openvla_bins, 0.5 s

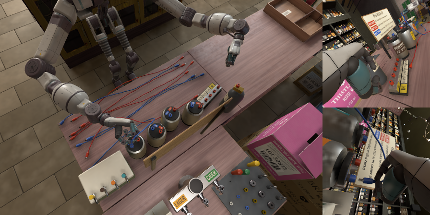R -144 177 899, 43 87 -24, 89 -45 -3, 0, tips 20 47 133, 28 65 137, 9 56 78. L 448 -287 1231, -15 77 62, 20 -59 78, 10, tips 24 -36 133, 26 -80 135, 8 -54 93. Base. Camera 1184, 4 -40 -91

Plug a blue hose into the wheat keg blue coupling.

127 128 132 128 128 129 0 128 128 128 128 128 128 128 128 128 128 128 128 128 128 128 22 128 128 128 128 128 128 128 128 128 128 128 128
